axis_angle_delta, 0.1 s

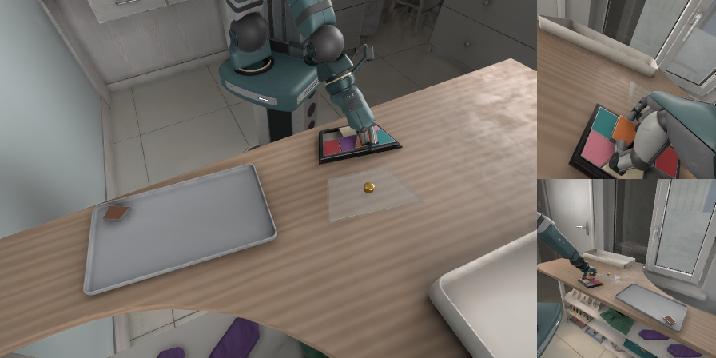R 211 459 18, -22 22 -95, 69 72 0, 25, tips 16 19 106, 16 75 108, 6 44 67. Base. Camera 735 601 530, -46 -42 -78, -58 81 -9

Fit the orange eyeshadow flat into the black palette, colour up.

position: -0.1 0.0 -0.3; rotation: -0.37 -0.73 -0.57 0.1; gripper: 1.0; thumb: 0.0 0.3 -0.1; index: 0.0 -0.2 -0.1; middle: 0.0 0.0 0.0
base: 0.0 0.0 0.0
